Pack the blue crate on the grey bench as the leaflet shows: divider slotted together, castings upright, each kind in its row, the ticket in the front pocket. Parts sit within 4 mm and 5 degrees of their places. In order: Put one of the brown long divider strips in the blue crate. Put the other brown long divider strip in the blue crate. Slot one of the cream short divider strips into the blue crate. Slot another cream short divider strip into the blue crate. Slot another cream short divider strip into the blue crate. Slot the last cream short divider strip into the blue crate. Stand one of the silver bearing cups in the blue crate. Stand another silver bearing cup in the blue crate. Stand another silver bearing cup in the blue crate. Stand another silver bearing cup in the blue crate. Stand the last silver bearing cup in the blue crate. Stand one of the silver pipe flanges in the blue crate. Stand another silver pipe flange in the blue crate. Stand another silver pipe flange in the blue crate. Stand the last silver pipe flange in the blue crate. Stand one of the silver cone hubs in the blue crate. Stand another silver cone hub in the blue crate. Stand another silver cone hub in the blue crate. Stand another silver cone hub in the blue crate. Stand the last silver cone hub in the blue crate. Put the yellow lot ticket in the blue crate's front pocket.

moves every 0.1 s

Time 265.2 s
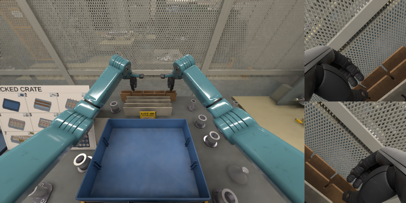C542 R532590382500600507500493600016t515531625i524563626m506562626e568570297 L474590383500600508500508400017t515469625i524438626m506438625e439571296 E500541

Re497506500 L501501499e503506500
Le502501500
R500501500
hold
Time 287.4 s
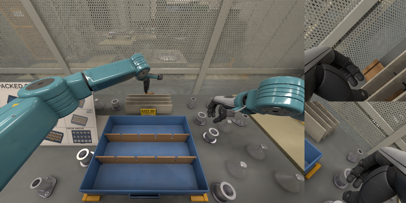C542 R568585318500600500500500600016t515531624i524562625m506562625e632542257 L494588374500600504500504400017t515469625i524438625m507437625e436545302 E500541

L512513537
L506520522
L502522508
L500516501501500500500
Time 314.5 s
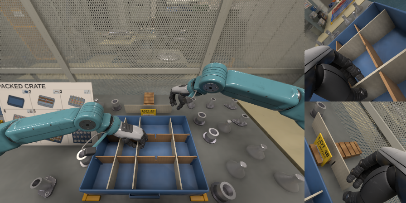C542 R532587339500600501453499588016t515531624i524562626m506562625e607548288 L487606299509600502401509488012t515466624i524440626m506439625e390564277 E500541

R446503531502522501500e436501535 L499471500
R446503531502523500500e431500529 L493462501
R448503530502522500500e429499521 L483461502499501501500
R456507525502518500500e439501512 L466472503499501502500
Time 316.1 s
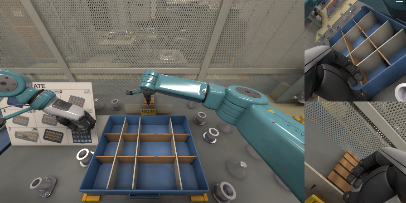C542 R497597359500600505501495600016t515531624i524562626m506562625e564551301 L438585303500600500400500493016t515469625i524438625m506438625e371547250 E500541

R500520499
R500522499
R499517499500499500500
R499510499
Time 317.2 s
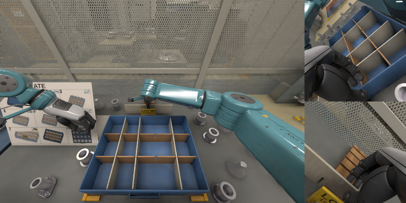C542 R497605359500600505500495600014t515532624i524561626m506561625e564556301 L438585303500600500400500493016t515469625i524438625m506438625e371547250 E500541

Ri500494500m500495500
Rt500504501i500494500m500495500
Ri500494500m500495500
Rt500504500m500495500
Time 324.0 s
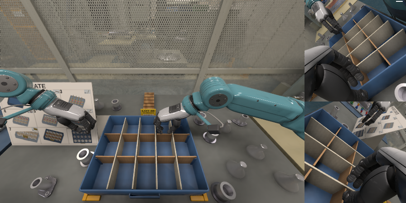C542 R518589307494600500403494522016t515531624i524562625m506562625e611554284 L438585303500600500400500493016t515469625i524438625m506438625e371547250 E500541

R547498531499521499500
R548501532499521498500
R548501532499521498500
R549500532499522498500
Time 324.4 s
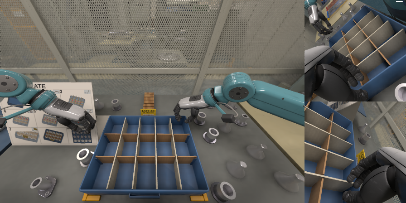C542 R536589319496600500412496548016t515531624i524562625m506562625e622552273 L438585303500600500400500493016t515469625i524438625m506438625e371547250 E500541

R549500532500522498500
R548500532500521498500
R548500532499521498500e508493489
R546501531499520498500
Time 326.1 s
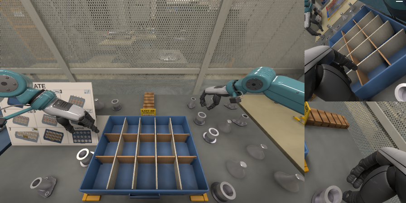C542 R573591343500600499451501587016t515531624i524562625m506562625e628550265 L438585303500600500400500493052t515498626i521405627m506458592e371547250 E500541

Li495494498m501501491
Lt500503499i498498499m500500495
Lm500499496
Rt500499501i500502501
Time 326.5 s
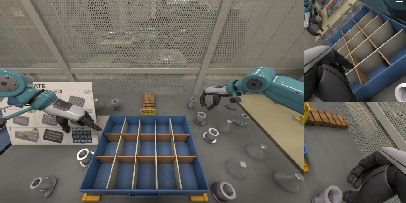C542 R573591343500600499451500587016t515531624i524562625m506562625e628550265 L438585303500600500400500493071t515512623i515396624m506457575e371547250 E500541

Rt499490502i499513503m500494496
Rt499475502i498528502m499482476
Rt500464499i495535498m500481459
Rt501467497i495529496m500492461
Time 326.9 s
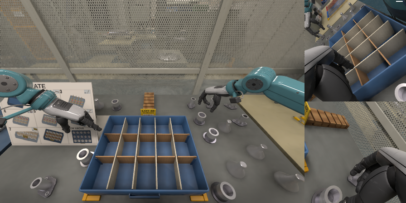C542 R573591343500600499451500587043t514508627i521589628m505544600e628550265 L438585303500600500400500493071t515512623i515396624m506456574e371547250 E500541

Ri494516496m501498477
hold
Rt500497499m501500495
hold
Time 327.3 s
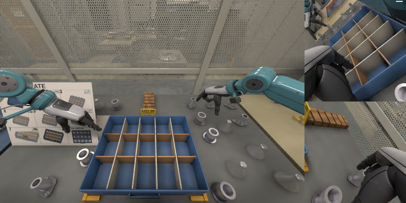C542 R573591343500600499451500587070t515488623i516605624m506542577e628550265 L438585303500600500400500493071t515512623i515396624m506456574e371547250 E500541

Rm500501498
hold
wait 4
R499505499500499500500t500506501i500494501 Lt500494502i500503501
R499510499501499500500t500512501i500487501 Lt500488501i500508501
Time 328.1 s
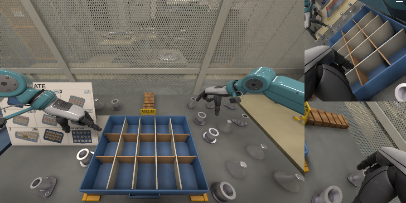C542 R573592343500600499450501587069t515489623i516603624m506543575e628550265 L438585303500600500400500493070t515511623i515397625m506456574e371547250 E500541

R499519500t500515501i500484501 Lt500485501i500513501
R500524500t500513500i500486500 Lt500489500
R500517500t500512500i500493500 Lt500490500
Rt500507500i500494500 Lt500495500i500506499
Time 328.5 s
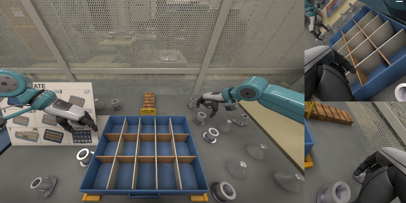C542 R573600343500600500450500587045t515505624i516586625m506543575e628553264 L438585303500600500400500493048t516496625i515410626m506456574e371547250 E500541

Lt500495500i500508500
Rt500508500i500490500m500500498 Lt500496500i500504500
Rt500502500i500497500m500500499 Li500503500
Rt500509499i500491499m500500498 Lt500501500i500501500
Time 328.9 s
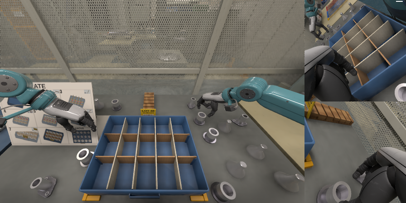C542 R573600343500600500450500587032t516514624i516578625m506543573e628553264 L438585303500600500400500493038t516490625i515417626m506456574e371547250 E500541

Rt500498500i500504500m500500501 Lt500495500i500507500m500500499
R500501500 Lt499500500i500501500m500500499
R500510500 Lt500495499i500505499
R500520500 Lt500501500i500497500m500500501
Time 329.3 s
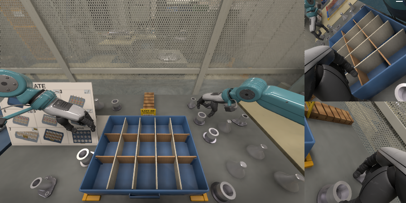C542 R573602343500600500450500587035t516513624i516581625m506543574e628553264 L438585303500600500400500493034t515488625i516421626m506456574e371547250 E500541

R500521501 Lt500501500
R500518500
R500510500
R500504500
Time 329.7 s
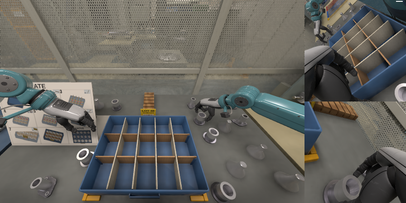C542 R573609343500600500450500587035t515512624i516582625m506543574e627556264 L438585303500600500400500493036t515488625i515418626m506456575e371547250 E500541

hold
hold
Rt500503500i500498500
Rt500506500i500495500
hold
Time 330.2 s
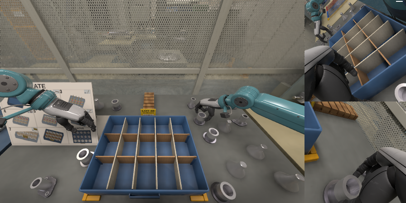C542 R573609343500600500450500587030t516516624i516579625m506543574e627556264 L438585303500600500400500493036t515488625i515418626m506456575e371547250 E500541

Rt500504500i500495500
Rt499504500i499495500
hold
Rt500504500i500496500
Rt500499500i501500500
Rt501504499i501495499m500500499
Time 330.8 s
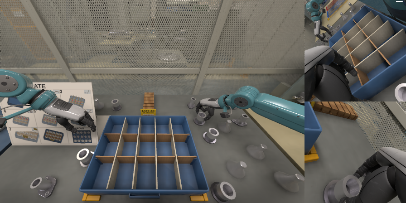C542 R573609343500600500450500587025t515519625i516574625m506543574e627556264 L438585303500600500400500493036t515488625i515418626m506456575e371547250 E500541

Rt501509498i501490498m500500497
R500498500t501513498i501487498
R500486500m500500497
R500470500t501513498i501488498m500500497e501488502
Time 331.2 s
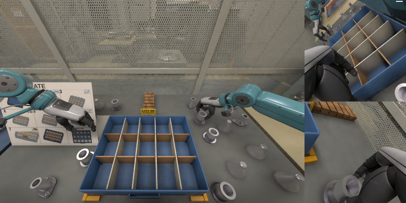C542 R572605343500600500450500587022t515521624i516572625m506543571e627555264 L438585303500600500400500493036t515488625i515418626m506456575e371547250 E500541

R499455500i501487497m500500497e501482503
R497448499m500500497e500482504
R488453496m500500497e497484508
R476464492499499500500
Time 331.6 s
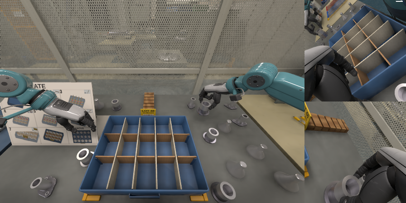C542 R569586342500600500450500587022t516521624i515572625m506544567e627548265 L438585303500600500400500493036t515488625i515418626m506456575e371547250 E500541

R461478487m500500497
R449491482500498500500
R443498479500498500500
R441500479500498500500t500513497m500501498
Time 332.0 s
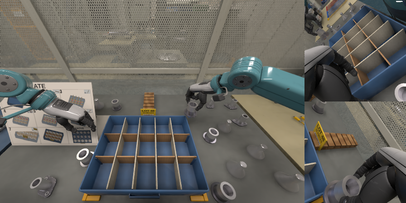C542 R550582335500600500448500586022t516521624i515572625m506544564e622547274 L438585303500600500400500493036t515488625i515418626m506456575e371547250 E500541

R441500480500498500500
R442499480499497500500e468499531
R447499481e467497528
R453500483500498500500e468499524
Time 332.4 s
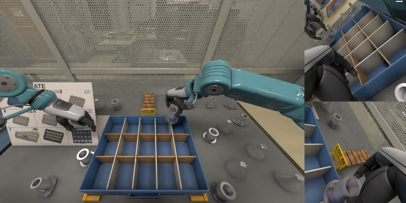C542 R523582326501600499445501584022t515521624i515572625m506545563e608547287 L438585303500600500400500493036t515488625i515418626m506456575e371547250 E500541

R468505488e477503516
R483511493e489506507
R494508497
R498502499
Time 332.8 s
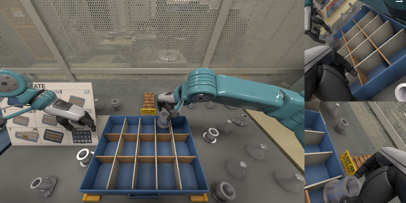C542 R516585323501600500445501583022t515521624i515572625m506545563e601549291 L438585303500600500400500493036t515488625i515418626m506456575e371547250 E500541

hold
hold
hold
hold
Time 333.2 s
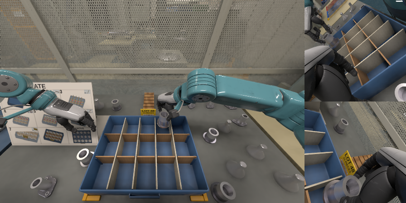C542 R516585323500600499445501583022t515521624i515572625m506545563e601549291 L438585303500600500400500493036t515488625i515418626m506456575e371547250 E500541

hold
R501499500
hold
hold
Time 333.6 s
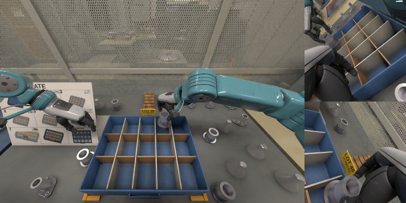C542 R516585323500600500445501583022t515521624i515572625m506545563e601549291 L438585303500600500400500493036t515488625i515418626m506456575e371547250 E500541

hold
R499515501
R499532501501500501500
R499541500
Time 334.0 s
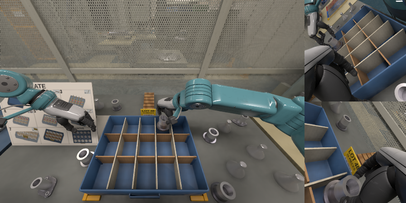C542 R516594323500600500445500583022t515521624i515572625m506545563e602553290 L438585303500600500400500493036t515488625i515418626m506456575e371547250 E500541

R500540500
R500534500
R500526499
R500514499e501504499
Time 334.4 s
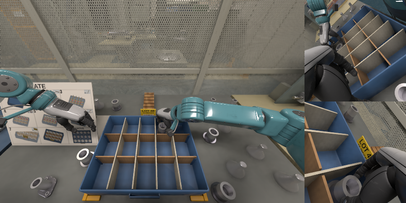C542 R516608323500600500444500583022t515521624i515572625m506545563e602562288 L438585303500600500400500493036t515488625i515418626m506456575e371547250 E500541

hold
hold
hold
hold
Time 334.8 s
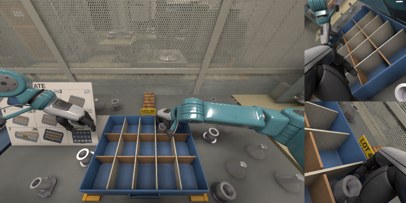C542 R516608323500600500445499583022t515521624i515572625m506545563e602561288 L438585303500600500400500493036t515488625i515418626m506456575e371547250 E500541

hold
Rt500507499i501493499 L496501500500492500500
Rt500501500i500499500 L491502500500483500500
Rt500499500i500501500 L488503499500475500500
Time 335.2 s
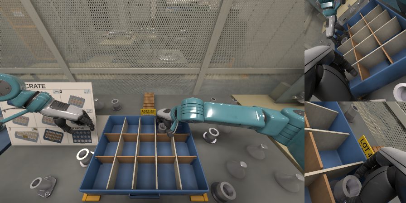C542 R516608323500600500445499583023t515520624i515572625m506545563e602561288 L436585303500600500402500481036t515488625i515418626m506456575e369546246 E500541

Rt500499500i500501500 L486504498500471500500
Rt500498500i500502500 L484504498500468500500
R500497500t500497500i500502500 L483504499500467500500
R500484501t500496500i500504500 L484504499500468500500
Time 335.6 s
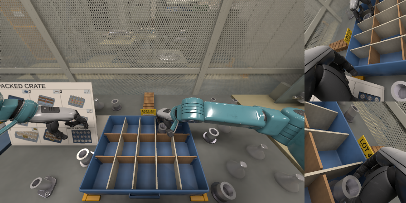C542 R516607323500600500445499583027t515518624i515575625m506545563e602561288 L429587303499600499421499438036t515488625i515418626m506456575e367541232 E500541

R501469500500499500500t500497500m500499502 L485504499500470499500
R506459496500497500500m500499506 L488508499500476499500
R514457491499495500500m500499508 L492510499500484500500
R529467482499490500500 L497507499500492500500
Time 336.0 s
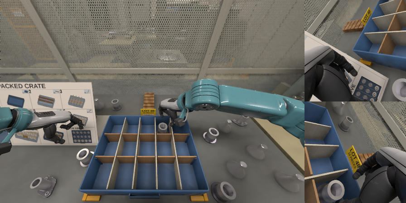C542 R521590320499600500440500580030t515515624i515578625m506543570e606553288 L424590302501600499449500414036t515488625i515418626m506456575e367538225 E500541

R543481474500484499500m500500505
R550489469500481500500
R550493469499481500500m500500503
R543495473499484500500
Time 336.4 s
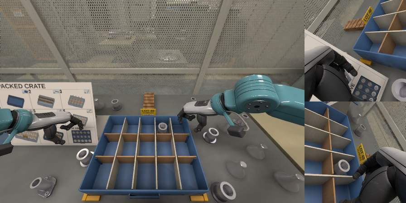C542 R541585308500600501421500561031t515515624i515578625m506543574e625548269 L424591302501600499449500414036t515488625i515418626m506456575e367538225 E500541

R533496479499488500500
R518498488499493500500
hold
hold
